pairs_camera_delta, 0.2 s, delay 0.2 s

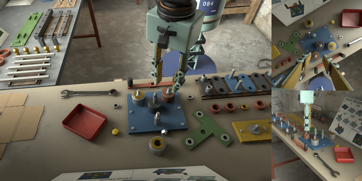R 106 -31 610, 4 65 76, -81 -42 40, 55. Camera 562, -5 -65 -76

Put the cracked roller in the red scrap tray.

position x=+14 y=+27 z=+38 rotation rx=-0.1 ry=+0.1 rz=-0.1 grip=+11
